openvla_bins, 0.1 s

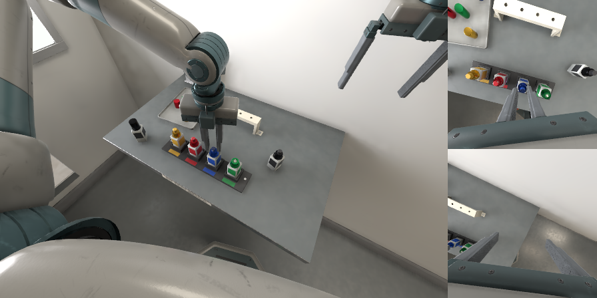R 364 -153 439, 0 58 81, 97 20 -14, 128. L -32 -10 532, 0 58 81, 99 10 -7, 24. Base. Camera 537, 0 -58 -81

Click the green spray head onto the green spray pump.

128 128 128 128 128 128 255 124 117 131 128 130 130 49 128 128 128
